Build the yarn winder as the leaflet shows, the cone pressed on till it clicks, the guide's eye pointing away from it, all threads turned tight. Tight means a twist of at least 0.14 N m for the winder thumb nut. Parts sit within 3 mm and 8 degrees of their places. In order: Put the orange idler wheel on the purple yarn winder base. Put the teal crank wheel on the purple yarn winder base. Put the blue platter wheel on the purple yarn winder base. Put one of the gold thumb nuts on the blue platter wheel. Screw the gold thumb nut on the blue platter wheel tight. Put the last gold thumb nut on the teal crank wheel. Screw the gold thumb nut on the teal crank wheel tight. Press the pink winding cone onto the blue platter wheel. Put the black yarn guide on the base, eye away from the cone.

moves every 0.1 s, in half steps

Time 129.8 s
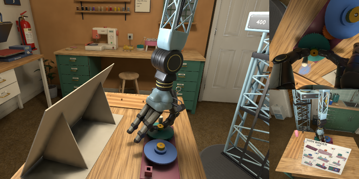C523 R527601392500600500412499452022t500476658i530623658m500521660r470619662e558421405

R502500501500532500500i500492506m500490495r500494505
R502500501500564500500t500506498i500492506m500490496r500495503
R502498501500596500500i500492506r500497502
R501498503500612500500i500492505r500497502
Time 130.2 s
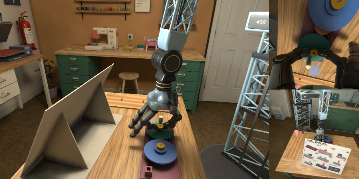C523 R527601392500600500400500494020t500476657i530613666m500520659r470610668e559422402

R502498501500614500500i500492505r500493504
R502500501500614500500i500492505r500494503
R502500501502614501500i500492505r500495503
R502498501502614501500i500492504r500495503
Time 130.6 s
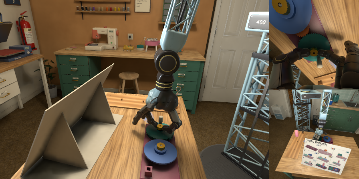C523 R527601392500600500429500570020t500477657i530603672m500520660r470604672e562422394

R500498500500606500500i500493503r500494503
R500500500499568502500i500495502r500497502
Ri500497502r500498501
hold
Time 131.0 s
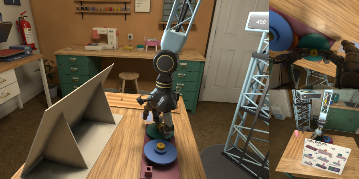C523 R528601392500600500473500596020t500476657i530596676m500520660r470600675e565423388

hold
Rt500503499m500495498r500501500
R500498500500496500500t500499500i500501499m500499500
R500498500500482500500m500501500
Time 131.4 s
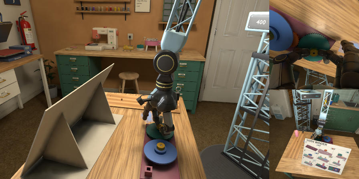C523 R528601392500600500471500596021t500476657i530595676m500520660r470600675e565423388

R500500500500462500500t500499500
R500500500500430500500t500499500m500501500
R500500500500402500500t500499500
R500500500501388498500t500495500m500504499
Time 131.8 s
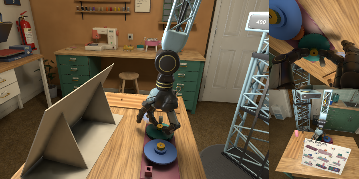C523 R528601392499600500431499572024t500475658i530596676m500522660r470600675e563422393

R500500500501386498500m500504499
R500500500498386499500t500497500i500507497r500506496
R500500500498386499500i500516491m500502500r500514490
R499500502500386500500i500519489
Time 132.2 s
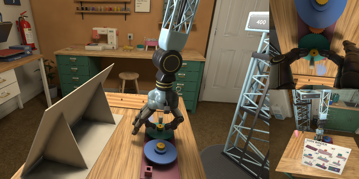C523 R527601392499600500400499496032t500471657i530603672m500526659r470605672e559421401

R501500498500394500500i500516489r500514490
R503500499500434500500i500512490r500512491
R499500502501476498500i500505496r500510493
Ri500510492r500506495
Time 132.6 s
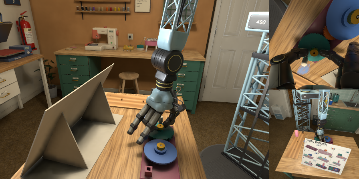C523 R527601392500600500415500448032t500471657i530617663m500526659r470621660e558422405

hold
Rt500502501i500504496m500499501r500502498
R501500503t500505501m500495501r500501499
R501500504500502500500t500509500m500492500
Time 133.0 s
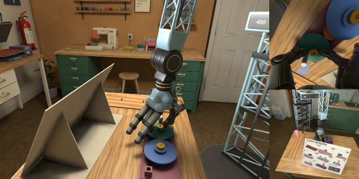C523 R527601392500600500415500448030t500472658i530624657m500525660r470624657e558422405

Rt500509500m500495500
R499500502500502500500t500503500m500500499
R500500500500506500500t500498499i500500501m500496498r500499501
R498500499500510500500t500500497i500495505m500491496r500494505
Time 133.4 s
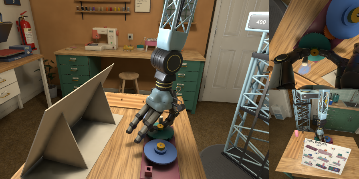C523 R528601393500600500413500450023t500477659i530625657m500523660r470624657e558422405

R498500499500518500500t500503497i500493506m500488495r500493506
R500500500500532500500i500491508r500492506
R502498501499566502500t500506498i500492506m500489496r500492506
R502498501499596502500i500492506m500490496r500492506
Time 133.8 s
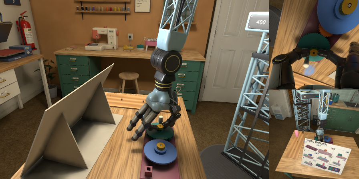C523 R527601393500600500403500475020t500476657i530616665m500520660r470615664e558422403

R502500501500612500500i500492506r500492505
R502500501500614500500t500506497i500492505r500492505
R500500500500614500500i500495503r500492505
R500500500502614501500r500492505
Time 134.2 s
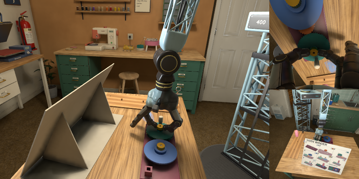C523 R528601393500600500416500554020t500476658i530606671m500519660r470606671e561422396

R501500498502614501500i500496502m500490495r500492504
R501500498500606500500r500493503
R500500500499566502500i500495502r500495502
Ri500495502r500496502
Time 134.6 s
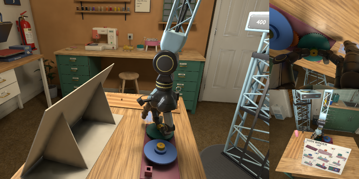C523 R528601392500600500472500596020t500476657i530602673m500519660r470597675e565423388

R498498499500502500500i500495502
Rt500504498i500494502m500493497
Rt500502499i500496502m500496498
R500500500i500499500r500501500
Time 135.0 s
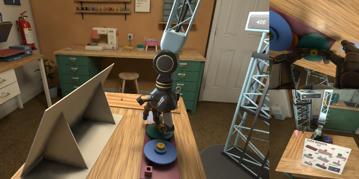C523 R528601392500600500473500596021t500476657i530595676m500520660r470594676e565423388

Rt500501500i500502499m500498500r500501500
R500500500500494500500t500500499i500503499m500499500
R500500500500482500500t500499500m500500499r500499500
R500500500500462500500i500501500m500500499
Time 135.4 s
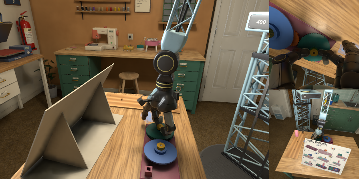C523 R528601392500600500464500593023t500475657i530598675m500521660r470595677e565423389

R498500499500430500500t500499500m500501500
R498500499500402500500t500497500m500503500
R497498501500388500500t500494500i500509495m500506500r500510495
R499498502500386500500t500496500i500516490m500505500r500519489
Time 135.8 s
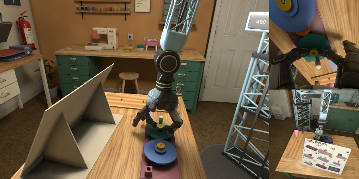C523 R527601392499600500412499547031t500471657i530602673m500525660r470599674e562422395

R500500500501386498500t500499500i500516490m500503500r500520488
R503500499501386498500i500515490r500519487
R502500501498388499500i500511492r500513491
R501500503498396499500i500508493r500508494
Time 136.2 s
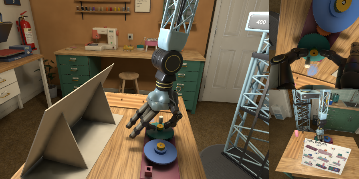C523 R527601392499600500406499467033t500471657i530621660m500527660r470622659e559421403

R499500502500434500500t500500501r500504497
R500500500500476500500i500503497
R501500498
hold
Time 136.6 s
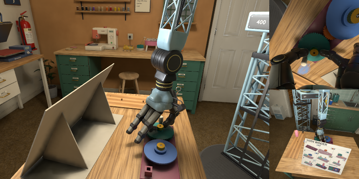C523 R527601393499600500414499448033t500471658i530624657m500527660r470624658e557422406

Rr500501499
hold
Rt500504500m500496500
Rt500507500m500493500
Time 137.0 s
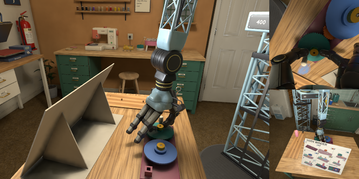C523 R527601393500600500414499449029t500473658i530624657m500525660r470623659e557422406

Rt500510500m500490500
Rt500503500m500495500
R501498498500502500500t500498499m500498499
R501500498500506500500t500500497i500497503m500494496r500499501
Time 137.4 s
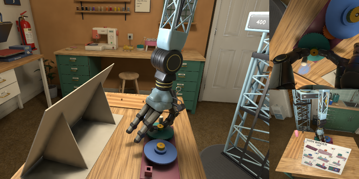C523 R527601393500600499413499450023t500475658i530624657m500521661r470623659e558421406

R500500500500514500500t500504496i500494505m500490494r500495504
R502500501500522500500i500492506r500491507
R502498501500546500500t500506498i500492506m500489496r500492507
R503498499500580500500i500492506r500492506
